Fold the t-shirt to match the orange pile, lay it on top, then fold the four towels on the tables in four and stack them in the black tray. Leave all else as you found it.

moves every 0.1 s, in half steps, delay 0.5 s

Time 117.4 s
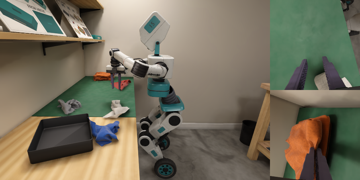C517 R434595705414551497550585514005e564546718 L466583523501599510599500489039e507533456

hold
hold
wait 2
R503506502
R506506501
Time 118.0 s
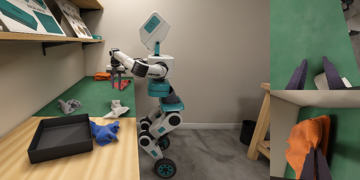C517 R434595705414550496549586514005e564546718 L466583523501599510599500489039e507533456

R508504502
R510500503501500498509
R514496503
R518490505500500500510
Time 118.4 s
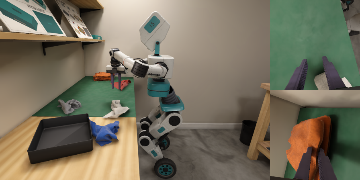C517 R434595705414550496549586514018e565546718 L466583523501599510599500489039e507533456

R524490506
R530492508501500498500
R533492507
R533490507502500497508
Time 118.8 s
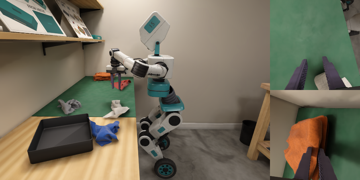C517 R436596706414551497550585514018e566545718 L466584523501599510599500489039e507533456

R525486505502500492500
R516480500503500486511
R508466491505500480500
R504452484507500474511
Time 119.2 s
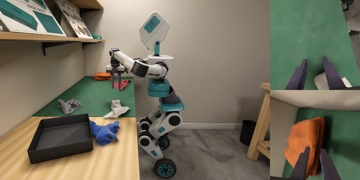C517 R442594707415552497551585514028e572544717 L466583523501599510599500489039e507533456

R502444480508500473500
R498442478508500470513
R497444480507492472500
R496450482506482473512
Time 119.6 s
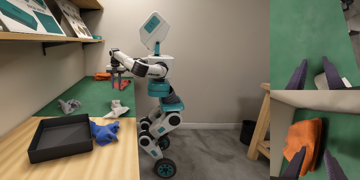C517 R447590708419559498558580516047e576542716 L466583523501599510599500489039e507533456

R494456483506476473500
R489460482505476475510
R486464483504478477500
R487468486505480480507
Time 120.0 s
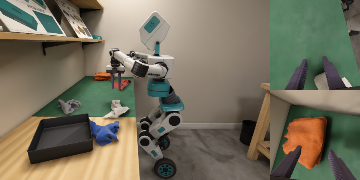C517 R447577703433574501573566521071e566544718 L466583523501599510599500489039e507533456

R487472486503482483500
R489476487503484486500
R493484492502490492500
hold
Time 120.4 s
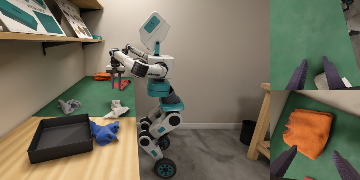C517 R445568700448585494579550536093e547545718 L466583523501599510599500489039e507533456

hold
R491502500503494502500
R480502498505488503497
R474502497507484504500e485490494
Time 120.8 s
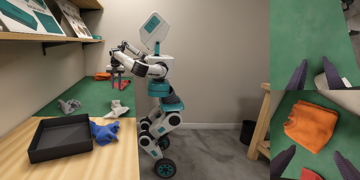C517 R442562696461591489579539548100e531543714 L466583523501599510599500489039e507533456

R472500496509482505500e483490493
R471500495510480506500
R466504495510476506500
R463504496511474509500
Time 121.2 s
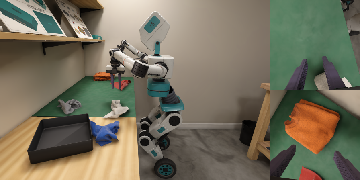C517 R441561696461591489577539551100e529543713 L466583523501599510599500489039e507533456

R461506496511474509496
R461506496512472507500
R459506495514470508500
R457508494513470510500
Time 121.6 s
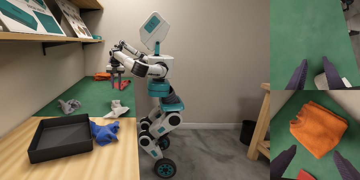C517 R436562695460591490569538562097e525541712 L466584523501599510599500489039e507533456

R456510496513470510496
R455510498514470508500
R457510499516470509500
R457514499516472509500
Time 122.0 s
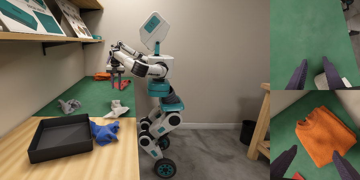C517 R427563695457590489552535578093e520541709 L466583523501599510599500489039e507533456

R457520499514474508496
R458522497514474508500
R460524498514474508500
R462528499514476508500
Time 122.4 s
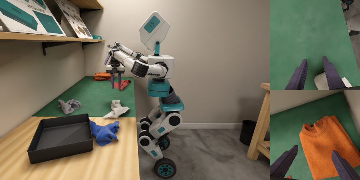C517 R418565694455588487530529591089e514542706 L466583523501599510599500489039e507533456

R463532500512476507497
R465530501512478507500
R468528500512480507500
R470528500510482506500
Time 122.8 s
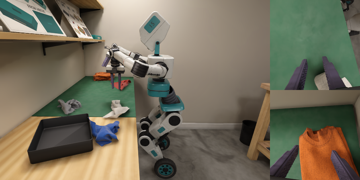C517 R407569693452587487506518598085e508542702 L466583523501599510599500489039e507533456

R475526500509484505500
R478522499509486505500
R483518502507488504497
R490512501503492502500
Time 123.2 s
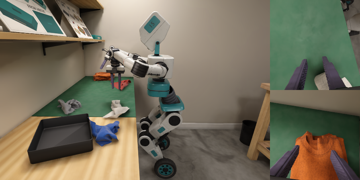C517 R399576693450586486488508599082e504544698 L466583523501599510599500489039e507533456

hold
hold
hold
hold
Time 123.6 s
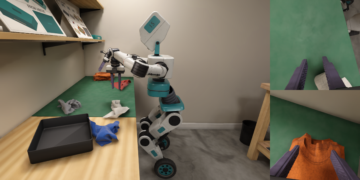C517 R395581693449585486477502597082e500545695 L466583523501599510599500489039e507533456

hold
R494512499500500500504
R489524499500500500508
R488536498
R487540499499500502507
R487536499
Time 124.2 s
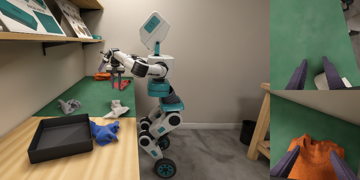C517 R393582693449585486473500596079e499546694 L466583523501599510599500489039e507533456

R491530500
R494516499
hold
hold
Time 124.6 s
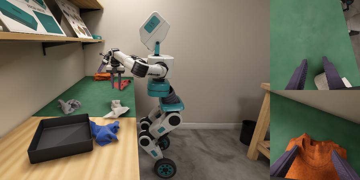C517 R392587693449585486473500596087e498547692 L466583523501599510599500489039e507533456

R500502500
hold
hold
R500504500
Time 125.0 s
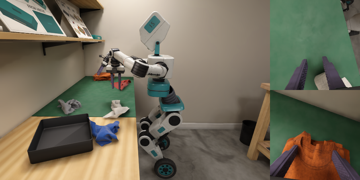C517 R389593693448584485473500596090e497550691 L466583523501599510599500489039e507533456

hold
hold
hold
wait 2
R498504499
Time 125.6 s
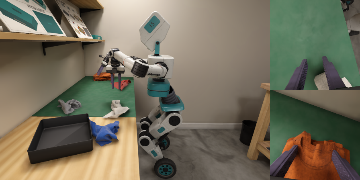C517 R390593693449584485473500596090e497550691 L466583523501599510599500489039e507533456

hold
R500502500501500498507
hold
R497502501502500501500
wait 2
R500502500
R500502500500500500507
hold
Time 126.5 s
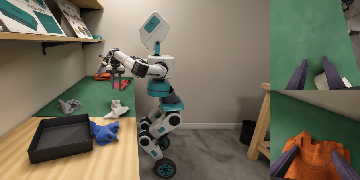C517 R390593693449585485473500596090e497550691 L466583523501599510599500489039e507533456

R498504499500500500508
hold
R500502500500500500507
hold
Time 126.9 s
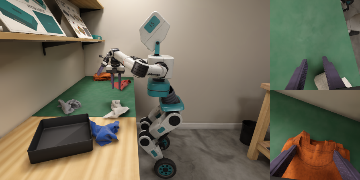C517 R390593693449585486473500596103e497550691 L466583523501599510599500489039e507533456

R499502502500500500507
hold
R500502500
hold
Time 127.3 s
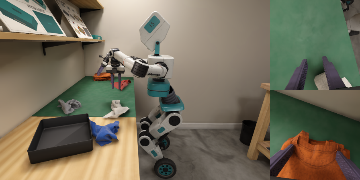C517 R389594693449585486473500596118e497550691 L466583523501599510599500489039e507533456

R499504502
hold
hold
hold
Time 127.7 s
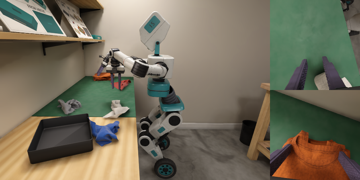C517 R389594693449584485473500596125e497550691 L466583523501599510599500489039e507533456

hold
R500492500
R502484501
R503474502
R506466501501500498500
R512460500
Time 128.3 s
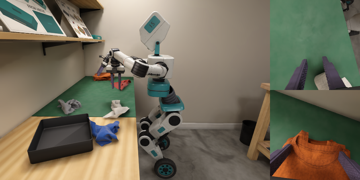C517 R389594693448584485473500596125e497550691 L466583523501599510599500489039e507533456

R521458500502498497500
R534452505506494494500
R548450504507492492500
R563450503507492492500
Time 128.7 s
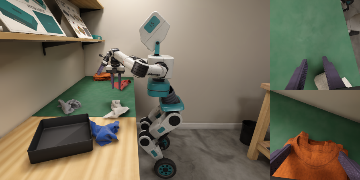C517 R390590693449585486473500596125e497549691 L466583523501599510599500489039e507533456

R569454504505492491500
R566460505504494493500
R555468503504494493500
R533482502
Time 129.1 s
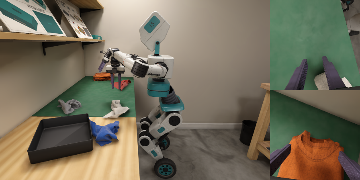C517 R396580694452587487470498595125e499544693 L466583523501599510599500489039e507533456

R512494500
hold
hold
R502502492503494499497 L501500510
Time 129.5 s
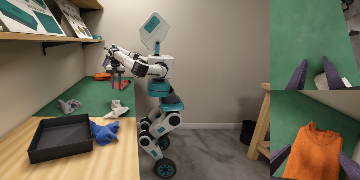C517 R410571695457589489466495594125e507541700 L466583523501599510599500489039e507533456

R507504483505488498492 L502502522500498500500
R512506479506484497500 L502502529
R513506477506482497486 L503502531500498500500
R512506475508478498500 L503504536503496499500
R513508473508476498494 L502504538503496499500
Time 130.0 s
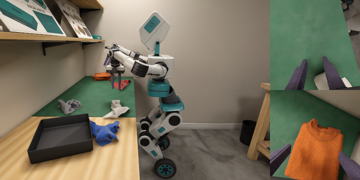C517 R413569695458590488464496593125e509541702 L466583523501599510599500489039e507533456

R517508470509476496500 L504504539500496500500
R517510470509474496493 L503504540500496500500
R516510468511472497500 L502506542502496501500
R517512466512472495492 L502506545502494501500
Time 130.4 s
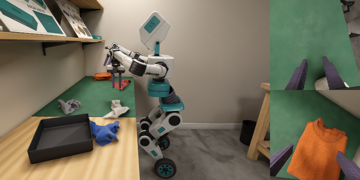C517 R415570691461591488454492589111e509541702 L466584529501599510599500490039e503532459

R518514464512470495500 L504508546503494499500
R518514464512468495492 L504508546503496499500e478488527
R518516464512468495500 L502508545502496501500
R517516466512468495492 L502508545502494501500
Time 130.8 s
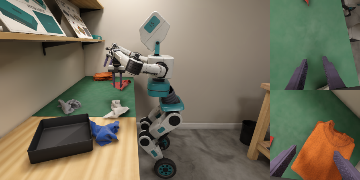C517 R418571685465593488440488579098e508541702 L467585536501599510600500493039e498531464

R519518467514468496500 L502510545502494501500
R520518465512466495494 L503510543502494501500
R518518464510466494500 L504510541503494499500
R517520466507468495495 L504510541503494499500
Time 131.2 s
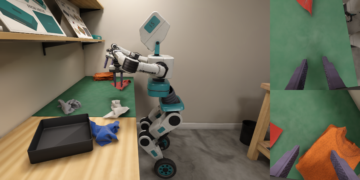C517 R422575677471595489422483560082e507542701 L468587547501599512600499497039e493529469

R516522468504470493500 L503512540502494501500
R516522468500470491495 L503512540502494501500
R516522468498470492500 L503512536
R515524469499470493495 L504512534500496500500
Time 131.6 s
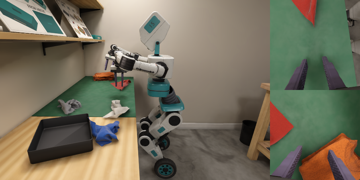C517 R425578670476597492411481540068e506543700 L468588556500599512600500501039e487528476

R514526471499470493500 L504512534500496500500
R514528471499472493496 L503514531502496501500
R513526473499472493500 L502514529503496499500
R513526473499474493496 L502512529e491496525
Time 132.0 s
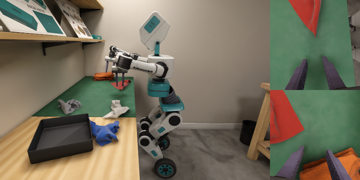C517 R429583662483598491402485514058e504544698 L469591566499599514600500506039e483528483

R511526476499476493500 L501512526500496500500
R512526479499476493496 L501512523
R512524479498476495500 L502514522502498501500
R509524480500478496497 L503514520502498501500
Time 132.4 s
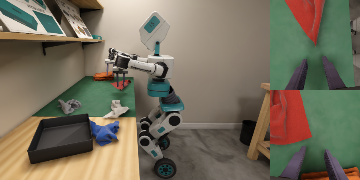C517 R432588656490599488401490494049e502546696 L470593573499599514600500508039e480528489

R508522482500482496500 L502512517500496500500
R508520486500484496500 L501510514
R507518488500484496500 L502508513
R504516489500486496500 L501508510502498501500
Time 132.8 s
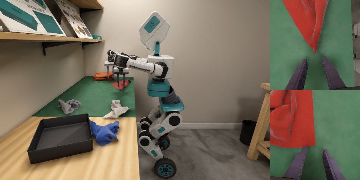C517 R435594650499599486404495472041e499548693 L470597579499599514599500511039e478528495

R502510492499492497500 L499506506
R501502498500498500497 L501502503
R502500501500500500497
R500500500500500500497
